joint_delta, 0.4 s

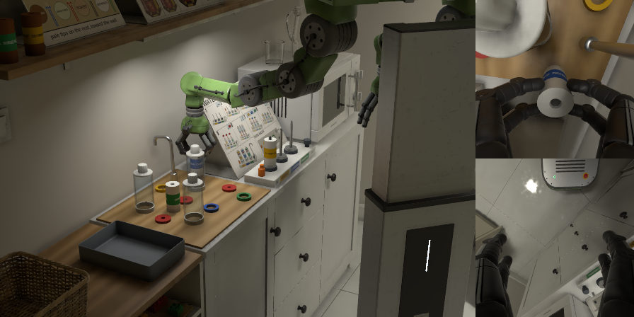R joints -13 -49 87 80 107 163 30, 367 -129 1031, 0 0 -100, 0 100 0, 126, tips 18 -74 147, 18 74 147, -18 74 147, -18 -74 147. L joints 27 35 22 31 147 105 -7, 579 456 887, 0 0 -100, 60 80 0, 25, tips 18 21 130, 18 -20 130, -18 -20 131, -18 22 131. Torso joints 808. Base. Camera -1525 891 1749, 89 -25 -38, -27 -96 -1

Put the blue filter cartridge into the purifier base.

L500487531508482538481485t500493496i500513494m500514493r500485493 B500500500
